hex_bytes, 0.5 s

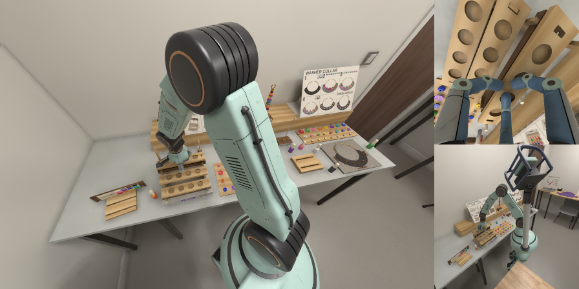R -179 607 410, -5 98 18, -25 -19 95, 17, tips 0 -15 132, 16 7 133, -15 7 133. Base. Head -43 49. Camera 1557, 0 75 66, 100 0 0

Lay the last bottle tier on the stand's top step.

8197FD814800800800FD080080080080180C80C800800800800800800800800
